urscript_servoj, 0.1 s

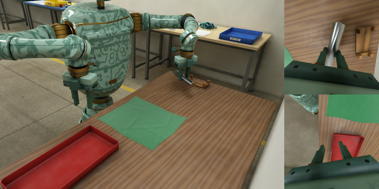R joints 119 72 -105 117 -119 111 -107, 419 -346 138, 0 0 -100, 90 44 0, 46. L joints 103 48 -97 108 123 -103 71, 474 222 81, 0 0 -100, 36 93 0, 30. Torso joints 301. Base. Camera 1047 -684 571, -60 62 -50, 71 70 2
servoj([2.0783, 1.2518, -1.8304, 2.0506, -2.0699, 1.9385, -1.8692]) # right
rq_move(148) # right
servoj([1.7929, 0.8434, -1.6939, 1.8927, 2.1492, -1.7945, 1.2388]) # left
rq_move(186) # left
set_torso([0.301])
set_base([0.000, 0.000, 0.0000])

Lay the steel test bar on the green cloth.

servoj([2.0621, 1.2814, -1.8341, 2.0431, -2.0854, 1.9296, -1.8216]) # right
rq_move(153) # right
servoj([1.7871, 0.7124, -1.6800, 1.8810, 2.1571, -1.8001, 1.1990]) # left
rq_move(254) # left
set_base([0.000, 0.000, 0.0004])
